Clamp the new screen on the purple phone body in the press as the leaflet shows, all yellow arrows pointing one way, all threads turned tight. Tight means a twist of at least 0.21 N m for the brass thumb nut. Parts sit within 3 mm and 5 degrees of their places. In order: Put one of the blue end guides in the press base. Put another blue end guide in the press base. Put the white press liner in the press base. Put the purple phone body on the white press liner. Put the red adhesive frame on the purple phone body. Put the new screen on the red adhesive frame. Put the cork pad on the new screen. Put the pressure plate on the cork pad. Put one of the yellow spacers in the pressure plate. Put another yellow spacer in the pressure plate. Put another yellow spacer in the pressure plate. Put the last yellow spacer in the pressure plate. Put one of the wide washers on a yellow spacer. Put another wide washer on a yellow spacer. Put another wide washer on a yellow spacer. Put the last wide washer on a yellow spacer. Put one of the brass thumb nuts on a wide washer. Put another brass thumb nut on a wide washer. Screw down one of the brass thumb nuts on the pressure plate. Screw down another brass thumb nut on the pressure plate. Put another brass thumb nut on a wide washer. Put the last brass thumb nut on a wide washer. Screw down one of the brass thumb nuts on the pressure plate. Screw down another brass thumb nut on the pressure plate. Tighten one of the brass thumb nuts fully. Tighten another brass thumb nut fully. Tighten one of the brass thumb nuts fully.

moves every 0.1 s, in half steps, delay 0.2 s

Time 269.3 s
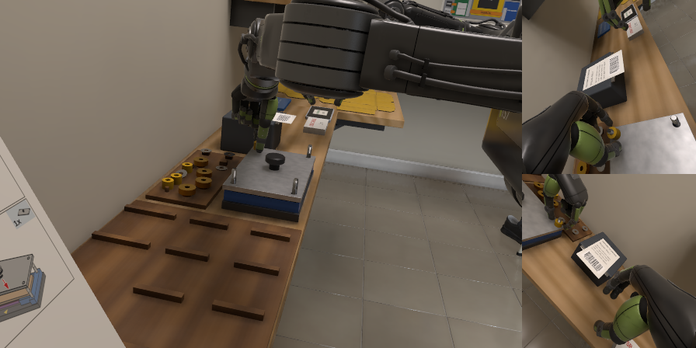C520 R538551517499600500400499493043t515518625i524575626m506576625r490540566l478539560e633515542 L502565467500600502515502401014t515474624i515432626m507457571r490460563l479461556e516509368

Lm499500502
L500496497500498500500i499501500r500500502l500500502
L494486494501486499500m500499501
L483478489503470494500
L469484481504444490500i500501500l501500500e501464490
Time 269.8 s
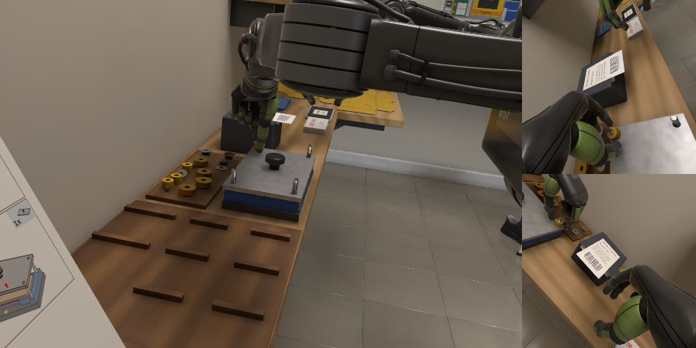C520 R538551517499600500400499493043t515518625i524575626m506576625r490540566l478539560e633515542 L502565467500600502516502401014t515474624i515432626m506457574r490460565l478461558e516509368

L457496475504424487500
L451500472507414487500
L453502471511412489500
L454500472513412490500
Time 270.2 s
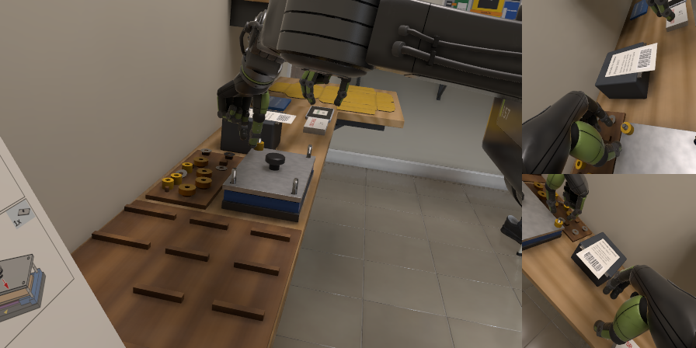C520 R538551517499600500400499493043t515518625i524575626m506576625r490540566l478539560e633515542 L496563464505600505552502415014t515474624i515433626m506456574r490460566l479461559e516503366

L454502472514412491500e502500513
L454502472517410494500e502502521
L454500472517410497500e503504528
L457502472516412498500e505508538
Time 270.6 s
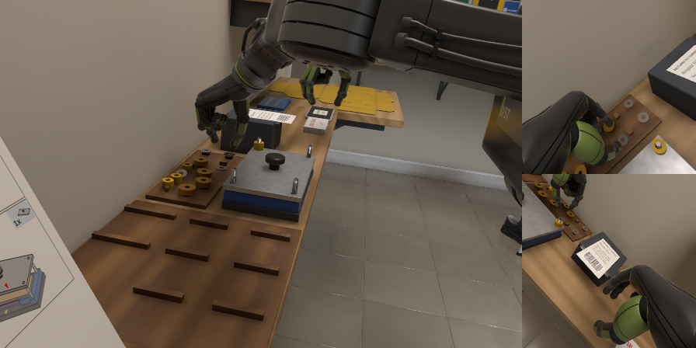C520 R538551517499600500400499493043t515518625i524575626m506576625r490540566l478539560e633515542 L485563458506598518593501464014t515474624i515433626m506456574r490460566l479461559e516502366

L461506474514416500500e506512545
L471510481511434503500
L481516488507456504500
L491512492504476501500
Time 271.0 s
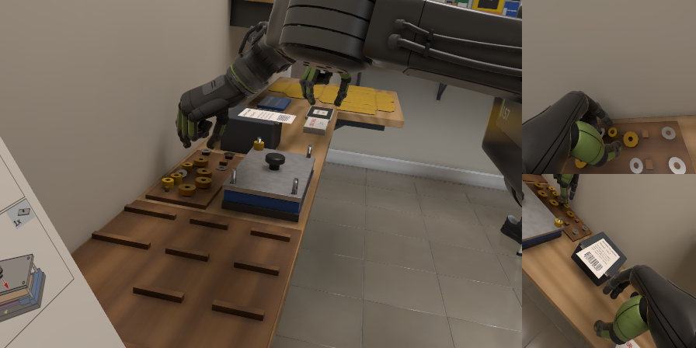C520 R538551517499600500400499494043t515518625i524575626m506576625r490540566l478539560e633515542 L475564453491595529596500529014t515474624i515433626m506456574r490460566l479461559e517503372

L499504496
hold
hold
L501516499
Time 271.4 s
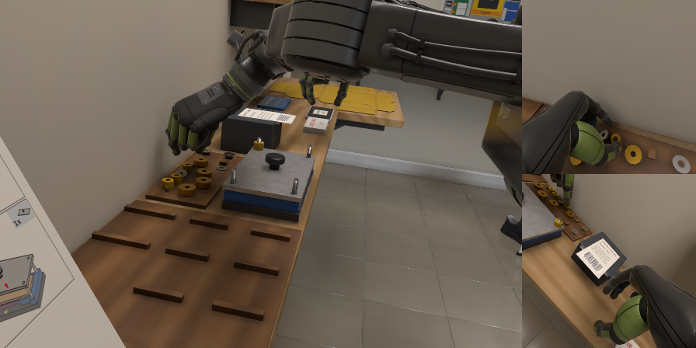C520 R537551517499600500400499494043t515518625i524575626m506576625r490540566l478539560e633515542 L471567451483594530587500549014t515474624i515433626m506456574r490460566l479461559e518506376

L500534497
L500536497
L501526499
L503512497500500500500
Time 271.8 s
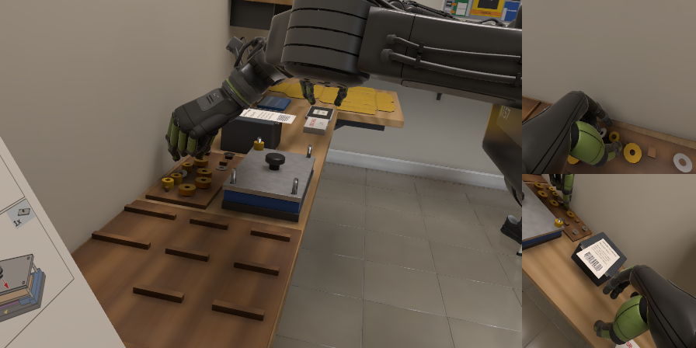C520 R538551517499600500400499493043t515518625i524575626m506576625r490540566l478539560e633515542 L471571451484594530587500549014t515474624i515433626m506456574r490460566l479461559e518509377

L503502497
hold
Lt500495500i500506500
hold
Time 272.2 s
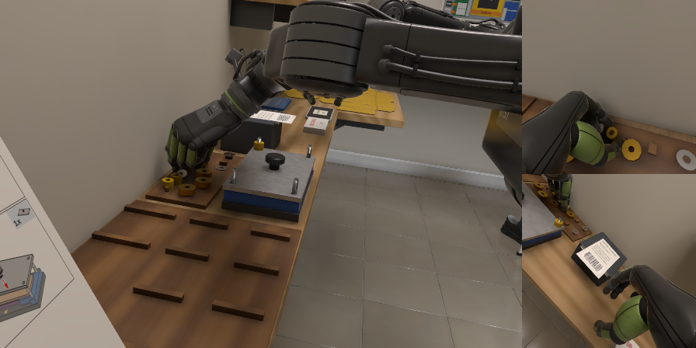C520 R538551517499600500400499493043t515518625i524575626m506576625r490540566l478539560e633515542 L472574451484594529587500548014t515474624i515433626m506456574r490460566l479461559e518511377

Lt500495500i501506500
Lt500495500
Lt500497499i501505499r500500499
Lt500493498i501509497m500500498r500500498l500500499
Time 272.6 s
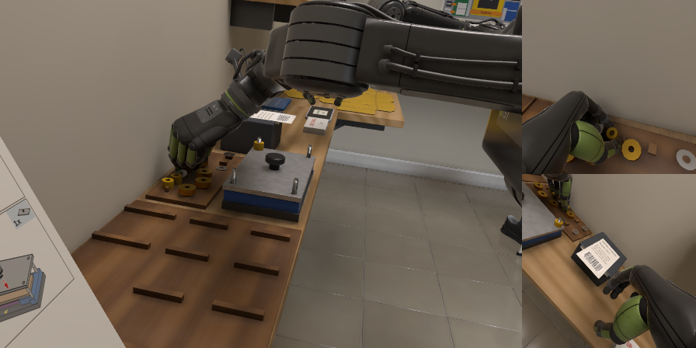C520 R538551517499600500400499494043t515518625i524575626m506576625r490540566l478539560e633515542 L472574451484594529587500548008t515470625i516438626m506456574r490460566l479461559e518511377

Lt501489496i502513495m500500497r500500497l500500497
Lt500492498i501508498m500500497r500500497
Lt500495499i500503499m500500497r500500497l500500498
Lm500500497r500500497l500500498
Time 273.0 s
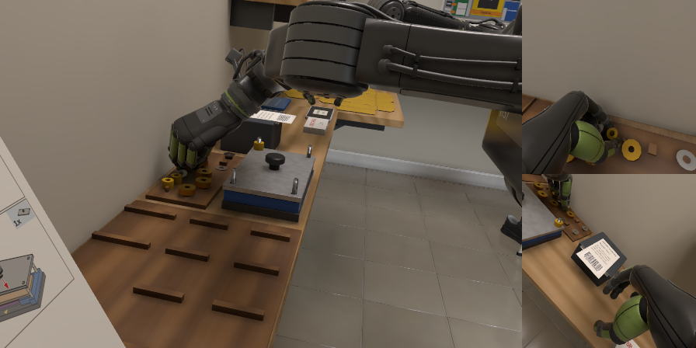C520 R537551517499600500400499494043t515518625i524575626m506576625r490540566l478539560e633515542 L472574451484594529587500548006t516469624i516441625m506456572r490460564l479460557e518511377

Lm500500497l500499498
Lt500496499m500500497r500499498
hold
hold
hold
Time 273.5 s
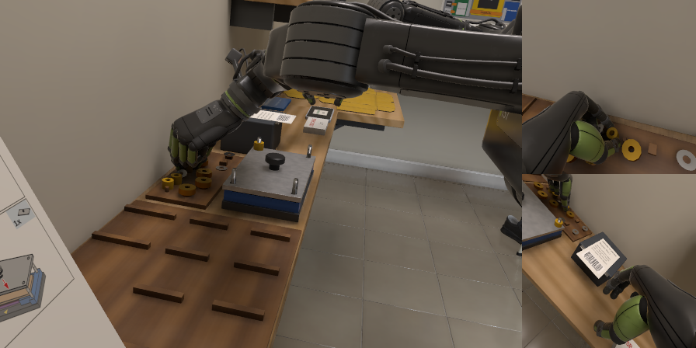C520 R538551517499600500400499493043t515518625i524575626m506576625r490540566l478539560e633515542 L472574451484594529587500548006t516469624i516440625m506456568r491459560l479460554e518511377

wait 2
L501478499
L508460500500502500500
L543456505500516500500e498464484
L581464511500530500500e497466477
L602470515500538500500e498468476
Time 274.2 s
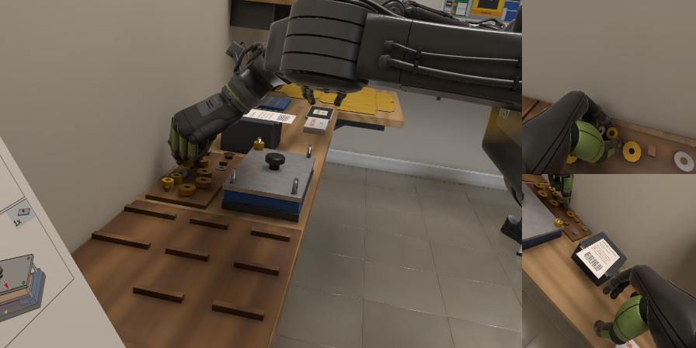C520 R537551517499600500400499494043t515518625i524575626m506576625r490540566l478539560e633515542 L472570452484594530588500548006t515469624i516440625m506456567r491459560l479459554e518509376

L609472520500540500500t500494498i501505498r499499499l500500499
L612472519500542500500t500493498i501507498m500500499r499499498
L613472521500542500500t500492498i501508498m500500497l500499498
L612472519500542497500t500491498i501509498r500499498e504476501
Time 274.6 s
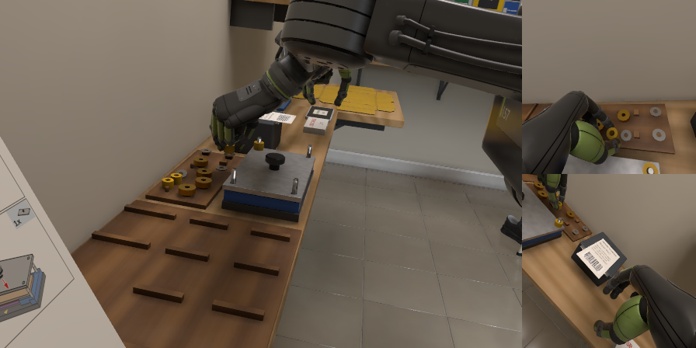C520 R538551517499600500400499494043t515518625i524575626m506576625r490540566l478539560e633515542 L492564455492594533597500524006t515469624i516440625m506456567r490459560l479459554e517502371

L609476520500542497500t501490497i502510497m500500497r500499498l500499498e506476508
L592484517500534500500t501489497m500499498r500499498
L569494512500526500500t500491497i501508497
L537498505t501493498i501507498
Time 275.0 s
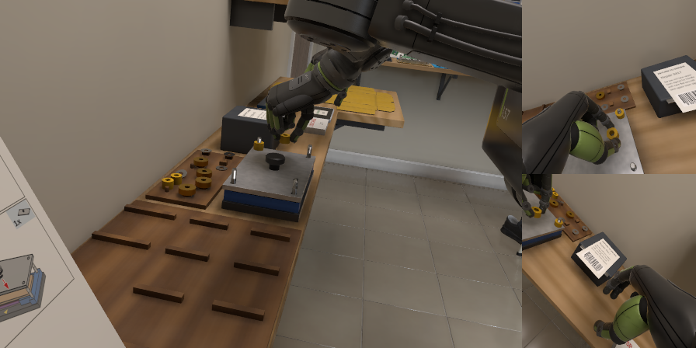C520 R538551517499600500400499494043t515518625i524575626m506576625r490540566l478539560e633515542 L517558460503594534600500493006t515469624i516440625m506456564r490458557l478458552e518497371

Lt500496499i500504499m500500501
L500498497501502499500m500501502r500500501l501501501
Lm500501503r500501502l501501502
hold
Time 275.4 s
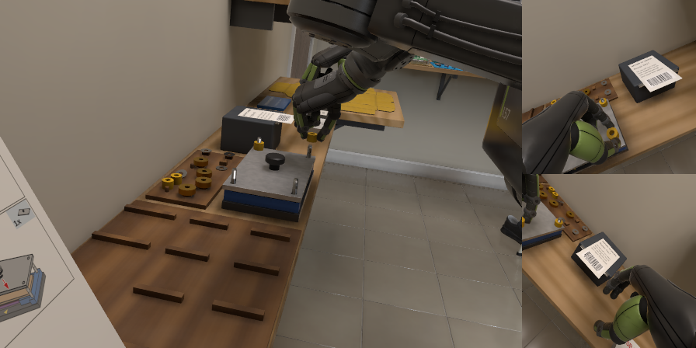C520 R538551517499600500400499494043t515518625i524575626m506576625r490540566l478539560e633515542 L526558462506594533598500481006t516469624i516440626m506455563r490457556l478458551e518497372

hold
L501502499499500501500
L501506499499500504500
L501508499
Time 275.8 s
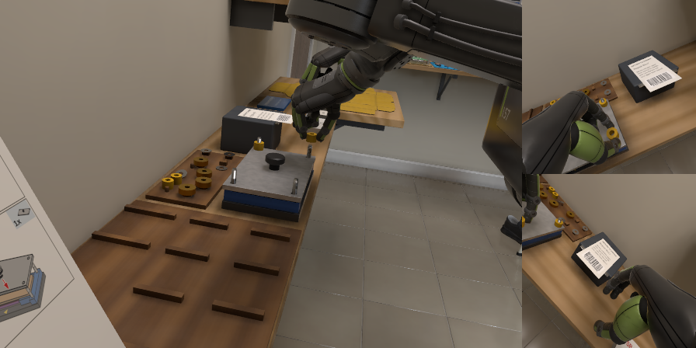C520 R538551517499600500400499493043t515518625i524575626m506576625r490540566l478539560e633515542 L526557462507594533598500481006t516469624i515440626m506456566r490458558l479459553e518497372

L501508499
L500508497
L500508497
L500508497
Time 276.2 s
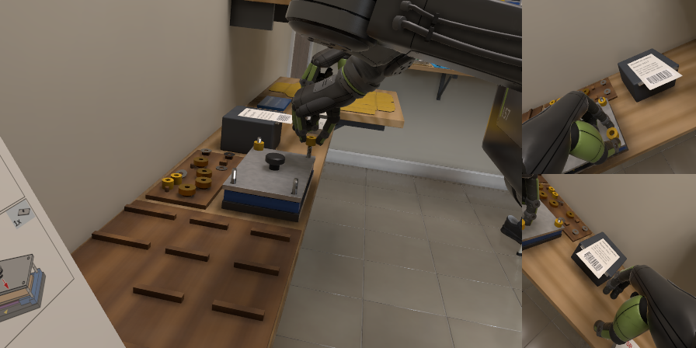C520 R538551517499600500400499494043t515518625i524575626m506576625r490540566l478539560e633515542 L526559462505594533598501480006t516469624i515440626m506456566r490458558l479459553e518498373

L501508499
L501508499
L501506499
L501504499
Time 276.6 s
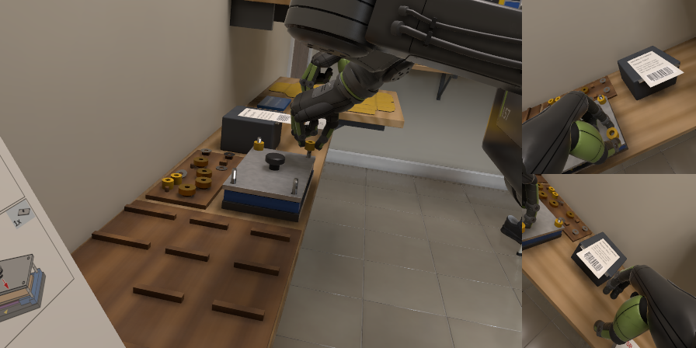C520 R538551517499600500400499494043t515518625i524575626m506576625r490540566l478539560e633515542 L526562462505594533598501481006t516469624i515440626m506456566r490458558l479459553e518499373

hold
L503500497
hold
hold
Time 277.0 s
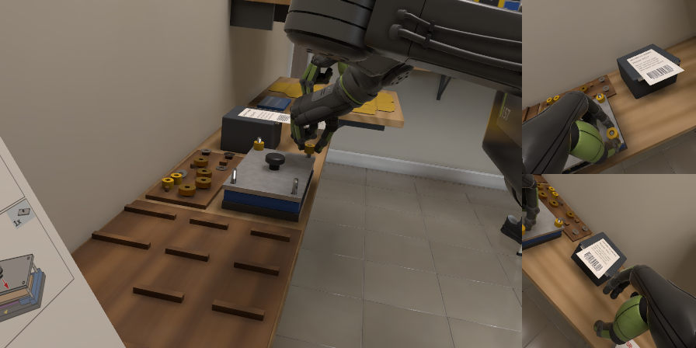C520 R538551517499600500400499494043t515518625i524575626m506576625r490540566l478539560e633515542 L526563462505594533598501481006t516469624i515440626m506456566r490458558l479459553e518500374

L501500499
L501504499
L500506497e503498508
L500506497
L500504497
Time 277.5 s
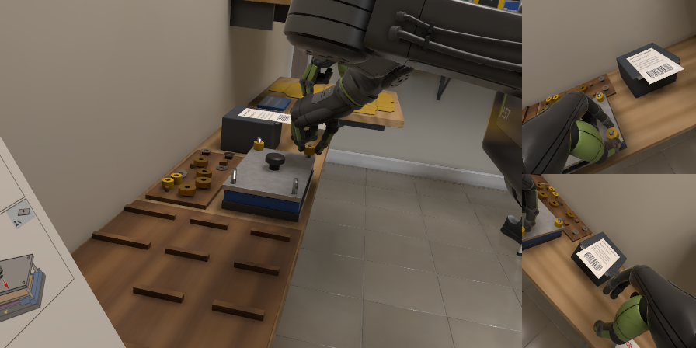C520 R538551517499600500400499494043t515518625i524575626m506576625r490540566l478539560e633515542 L526564462505594533598501481006t516469624i515440626m506456566r490458558l479459553e518501374

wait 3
Lt500498499i500502499r500500501
L501498499t500499500i500501500r500500499
Lt500502500i500498500r500500499
Lt500504500i500496500r500500499
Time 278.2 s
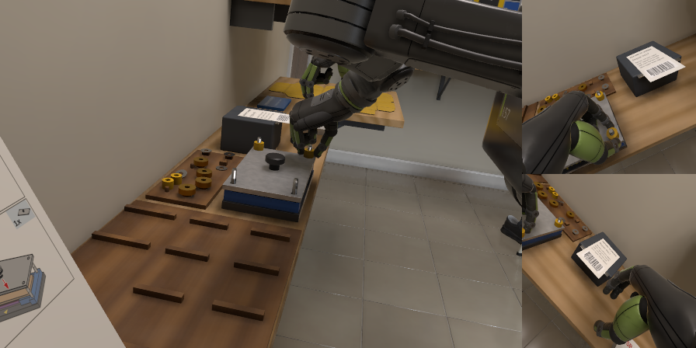C520 R538551517499600500400499493043t515518625i524575626m506576625r490540566l478539560e633515542 L526565462505594533598501481006t516469624i515440625m506456566r490458559l479459553e518501374

Lt500505500i500495500
Lt500503500i499495500m500500501r500500501l500500501
Lt500501500m500501503r500502503l500502503
Lm500501505r500503504
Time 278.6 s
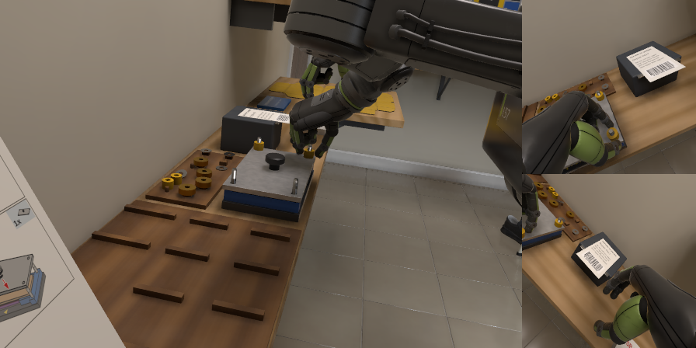C520 R538551517499600500400499494043t515518625i524575626m506576625r490540566l478539560e633515542 L526565462505594533598501481012t515473624i516436626m506456566r490458558l479459553e518501374

Lm500500505l501501503
Lm500500505r500500502l501501502
Lm500500502r500500502l501500502
Lm500500502l500500502
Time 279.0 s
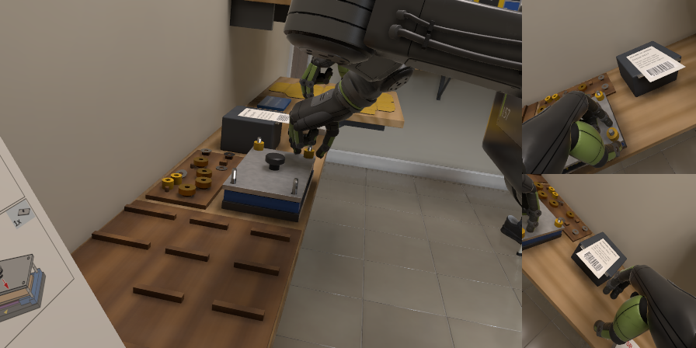C520 R538551517499600500400499494043t515518625i524575626m506576625r490540566l478539560e633515542 L526565462505594533598501481014t515474624i515432626m507457571r490461562l478461556e518501374

Lr500500502
L499480496499500501500
L491448494496504501500r500499501l500500501
L464444485485516504500r500499501
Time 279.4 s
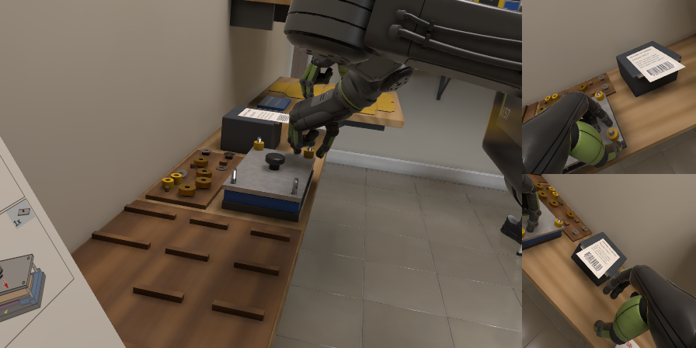C520 R538551517499600500400499494043t515518625i524575626m506576625r490540566l478539560e633515542 L526564462505595532598502481014t515474624i515432626m507457574r490461565l479461559e518500374

L425472469468534510500
L399498458458546515500e504466467
L390512455455548518500
L390514455457550525500
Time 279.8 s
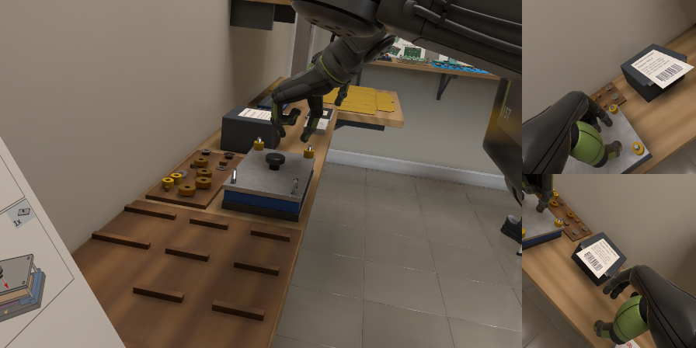C520 R538551517499600500400499494043t515518625i524575626m506576625r490540566l478539560e633515542 L514557457504599515593502464014t515474624i515432626m507457574r490460566l478461559e518494369

L393516455459552530500
L395516454462550533500
L397518451465550536500e498502484
L412522456472544534500e498502487
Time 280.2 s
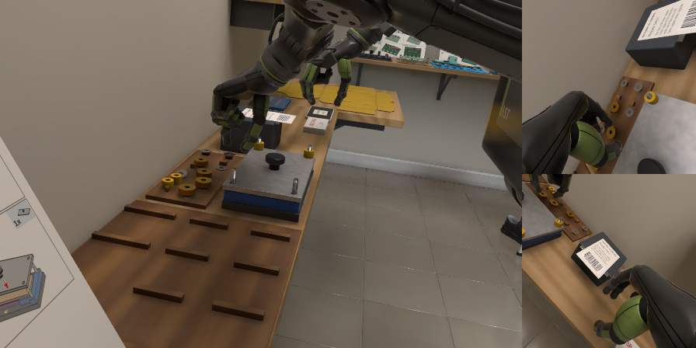C520 R537551517499600500400499494043t515518625i524575626m506576625r490540566l478539560e633515542 L490561447485598485573501432014t515474624i515432626m507457574r490460566l478461560e518491364

L433524466481534529500e496516487
L461522479489520517500e494524486
L484510490496508507500e496518493
L499500496500502503500
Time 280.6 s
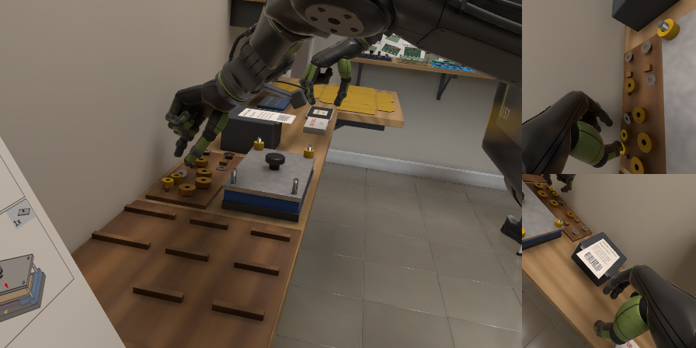C520 R538551517499600500400499493043t515518625i524575626m506576625r490540566l478539560e633515542 L471566438459588476550499413014t515474624i515432626m507457574r490460566l478461560e518492360

L503498497
hold
L501506499500504500500
L501524499500514500500
